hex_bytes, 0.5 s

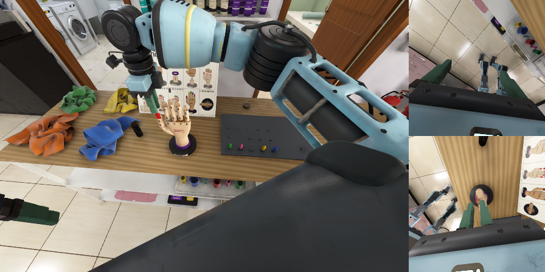R -163 290 356, 0 100 -1, 6 1 100, 15. L -329 281 14, 0 100 0, 91 0 41, 110. Base. Head -24 51. Camera 1313, 0 78 63, 100 0 0

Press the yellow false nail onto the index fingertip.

5B77F64E2800800800DE1800800800800800800000800800800800800
